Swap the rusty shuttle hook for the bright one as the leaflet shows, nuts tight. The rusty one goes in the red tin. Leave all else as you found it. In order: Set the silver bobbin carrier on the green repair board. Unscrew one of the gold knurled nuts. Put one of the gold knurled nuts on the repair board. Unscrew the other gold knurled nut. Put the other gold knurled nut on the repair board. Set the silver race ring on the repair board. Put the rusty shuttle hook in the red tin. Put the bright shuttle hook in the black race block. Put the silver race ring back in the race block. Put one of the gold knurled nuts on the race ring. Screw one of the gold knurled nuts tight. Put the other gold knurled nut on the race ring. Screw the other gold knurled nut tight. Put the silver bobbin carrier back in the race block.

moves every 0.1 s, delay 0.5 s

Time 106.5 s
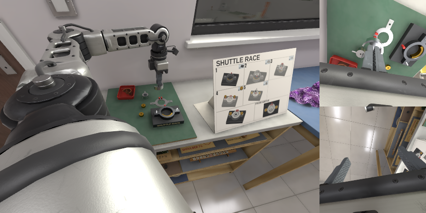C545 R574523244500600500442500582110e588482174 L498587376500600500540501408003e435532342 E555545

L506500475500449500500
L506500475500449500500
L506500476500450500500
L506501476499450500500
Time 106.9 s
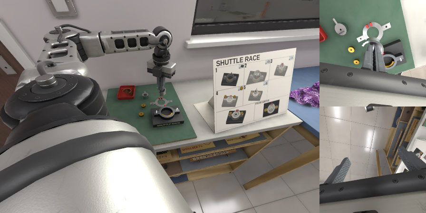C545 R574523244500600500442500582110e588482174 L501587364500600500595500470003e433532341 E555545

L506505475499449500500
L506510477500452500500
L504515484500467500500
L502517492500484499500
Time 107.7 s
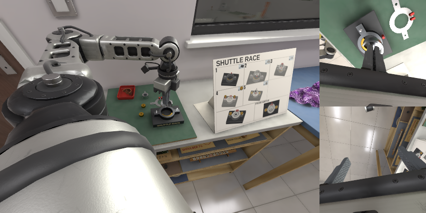C545 R574523244500600500442500582110e588482174 L506590344500600500548500588003e434532342 E555545

L500501500
L500504500
L500506500
L500506500
L500505500
L500505500
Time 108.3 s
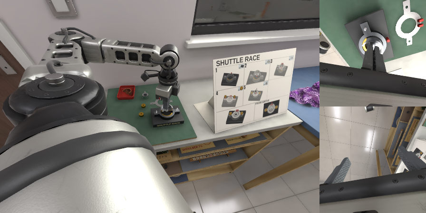C545 R574523244500600500442500582110e588482174 L506594343500600500540500592003e434533342 E555545

L500506500
L500506500
L500506500
L500505500
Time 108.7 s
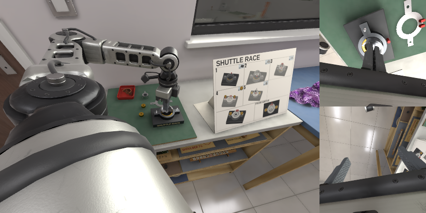C545 R574523244500600500442500582110e588482174 L506596343500600500540500592003e435533342 E555545

L500505500
hold
hold
L500501500500500500514
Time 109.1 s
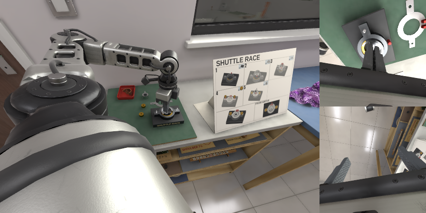C545 R574523244500600500442500582110e588482174 L506599343500600500540500592003e435534342 E555545

hold
hold
hold
hold
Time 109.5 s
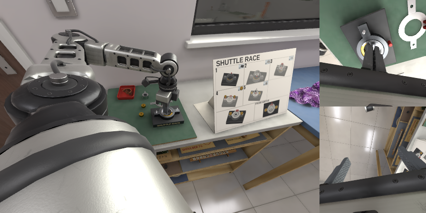C545 R574523244500600500442500582110e588482174 L506600343500600500540500592003e435534342 E555545

L500493501500501500500
L499482501500502500505
L499478506500514499500
L498481514500533500500
L496489520500545500500
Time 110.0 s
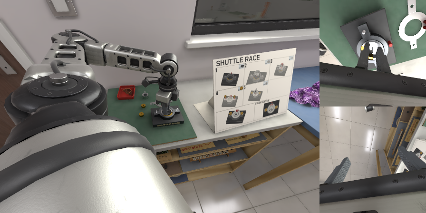C545 R574523244500600500442500582110e588482174 L506601343500600500540500592017e435534342 E555545

L496496522500549500500
L496499523500550500500
L496500523500550500500
L496500522500550500500
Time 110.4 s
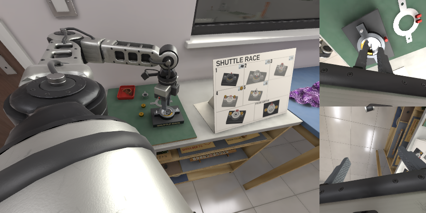C545 R574523244500600500442500582110e588482174 L506593345500600500554500584022e434533342 E555545

L496500521500550500500
L496500522501550500500
L496500522501550500500
L496502522500550500500
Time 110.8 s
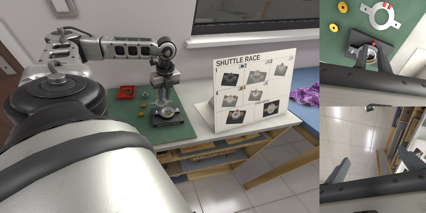C545 R574523244500600500442500582110e588482174 L504591356500600500599500517022e433533341 E555545

L497504522500550500500
L497511520500547499500
L497521518500542499500
L497526513501529500500
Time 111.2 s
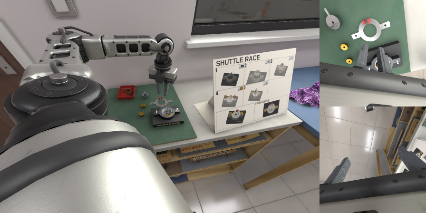C545 R574523244500600500442500582110e588482174 L502591364500600500588500453022e434533342 E555545

L499524506501513500500
L500516501
hold
L500501500500500500500
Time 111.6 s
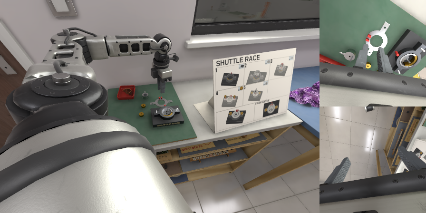C545 R574523244500600500442500582110e588482174 L501597374500600499529499404022e436534343 E555545

hold
hold
L500504499
L500510499
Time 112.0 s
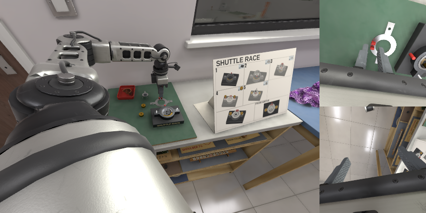C545 R574523244500600500442500582110e588482174 L500604376500600500517500402022e437535343 E555545

L500514500
L500513501
L500509500
hold
hold
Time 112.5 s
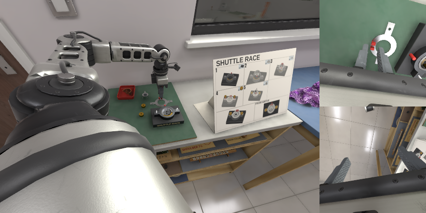C545 R574523244500600500442500582110e588482174 L500604375500600500517500401022e437535343 E555545

L500500500500500500478
hold
hold
hold
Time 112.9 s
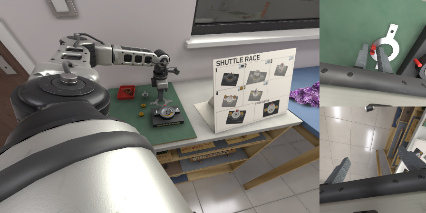C545 R574523244500600500442500582110e588482174 L500610376500600500517500402022e438537344 E555545

hold
L500493500
L500483500
L500475500
